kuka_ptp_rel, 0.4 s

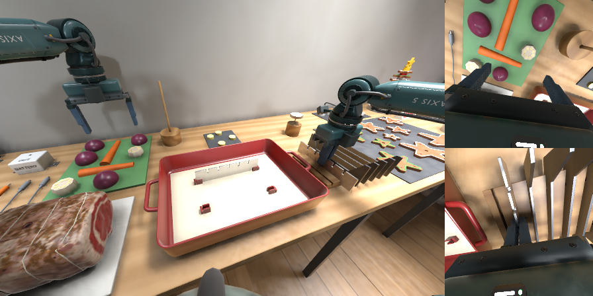R joints 126 59 -123 97 -73 87 18, 460 -340 47, 0 0 -100, 26 -97 0, 4. L joints 130 36 -126 68 -57 93 -134, 537 300 148, 0 0 -100, 40 -92 0, 110. Torso joints 254. Base. Head -3 34. Camera 118 -5 340, 82 -5 -56, -5 -100 0

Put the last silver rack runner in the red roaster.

R: PTP_REL {A1 0.77, A2 -0.21, A3 0.49, A4 -0.42, A5 0.55, A6 1.18, A7 -0.10}
R: GRIP(0.0)
L: PTP_REL {A1 0.04, A2 0.07, A3 -0.01, A4 0.08, A5 -0.01, A6 -0.02, A7 0.00}
